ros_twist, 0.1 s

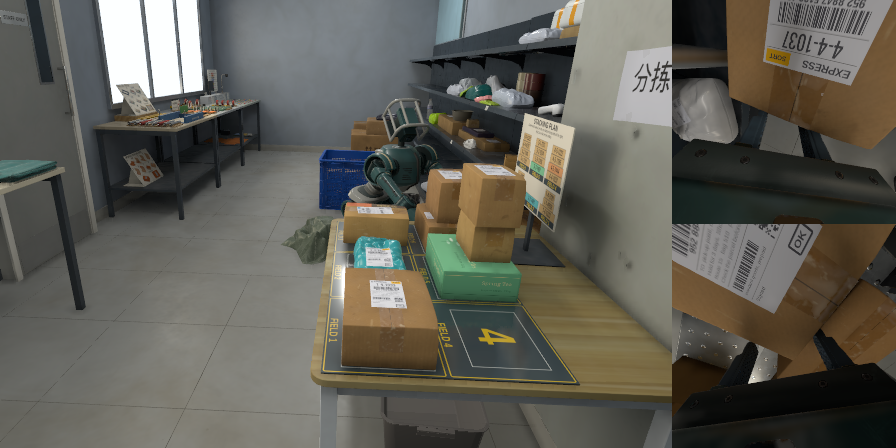R 534 -226 287, 0 -4 -100, 100 -6 1, 77. L 442 -10 279, 24 29 -93, -69 -62 -38, 43. Base. Camera 1508 -2043 1307, -66 68 -34, 71 70 3

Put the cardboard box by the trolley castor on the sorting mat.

right_twist: {linear: {x: -0.009, y: 0.041, z: -0.001}, angular: {x: 0.00, y: 0.00, z: 0.00}}
right_gripper: {position: 0.074}
left_twist: {linear: {x: 0.016, y: -0.032, z: 0.000}, angular: {x: 0.00, y: 0.00, z: 0.00}}
left_gripper: {position: 0.044}
cmd_vel: {linear: {x: 0.000, y: 0.000}, angular: {z: 0.00}}
